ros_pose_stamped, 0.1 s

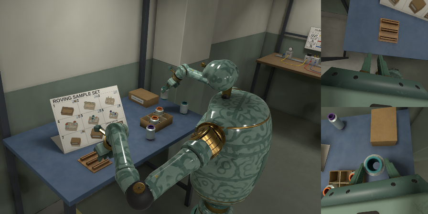R 580 -555 182, 56 -4 -82, -7 -100 0, 55. L 490 298 167, 46 -17 -87, -34 -94 0, 18. Base. Camera -125 1135 937, 36 -83 -44, -90 -43 9
right_pose: {position: {x: 0.5797, y: -0.5546, z: 0.1818}, orientation: {x: 0.955, y: -0.031, z: 0.296, w: 0.009}}
right_gripper: {position: 0.0547}
left_pose: {position: {x: 0.4903, y: 0.2981, z: 0.1672}, orientation: {x: 0.952, y: -0.168, z: 0.252, w: 0.046}}
left_gripper: {position: 0.0179}
base: {forward: 0.0000, left: 0.0000, turn_left: 0.000}

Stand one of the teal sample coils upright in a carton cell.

right_pose: {position: {x: 0.5612, y: -0.5032, z: 0.1818}, orientation: {x: 0.954, y: 0.052, z: 0.295, w: -0.018}}
right_gripper: {position: 0.0456}
left_pose: {position: {x: 0.4903, y: 0.2982, z: 0.1673}, orientation: {x: 0.952, y: -0.168, z: 0.252, w: 0.045}}
base: {forward: -0.0002, left: 0.0000, turn_left: 0.000}
